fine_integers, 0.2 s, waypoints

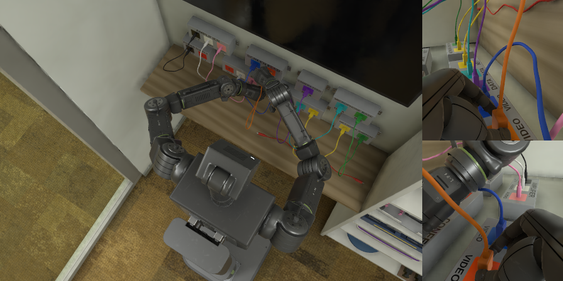R 596 140 1146, 74 2 -67, -4 100 -2, 9, tips 13 24 104, 13 53 106, 6 38 55, -9 35 49, -18 34 45. L 592 157 994, 74 -9 -67, 14 99 2, 8, tips 14 -25 105, 13 -54 106, 6 -37 55, -8 -36 48, -18 -34 44. Base. Camera -109 -155 2504, 25 24 -94, 53 -85 -7
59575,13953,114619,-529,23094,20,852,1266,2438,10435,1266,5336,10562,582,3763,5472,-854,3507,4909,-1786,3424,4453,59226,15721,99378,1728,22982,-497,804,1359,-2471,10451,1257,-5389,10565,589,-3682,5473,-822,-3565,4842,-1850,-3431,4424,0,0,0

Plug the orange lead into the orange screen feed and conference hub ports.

59594,13976,114618,-534,23096,22,0,1215,3206,10239,1367,4607,10371,577,3703,5406,-868,3500,4910,-1742,3429,4459,59545,15736,99480,1729,22982,-486,0,1476,-3314,10240,1390,-4619,10380,587,-3689,5495,-817,-3510,4780,-1830,-3428,4438,24,-3,-4
